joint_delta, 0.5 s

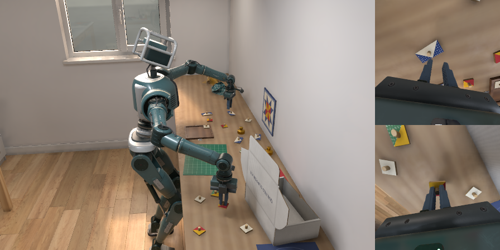R joints 96 90 -111 68 -85 76 -93, 330 -671 69, 0 -1 -100, 95 -32 0, 11. L joints 96 49 -117 65 -77 73 -19, 545 403 69, -2 1 -100, -54 -84 1, 25. Torso joints 400. Base. Camera 126 -1837 1026, 4 90 -44, 100 -6 -3

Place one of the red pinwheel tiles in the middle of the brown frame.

R529566497816416519861489 L467475515404520486461500 T498 B500500500
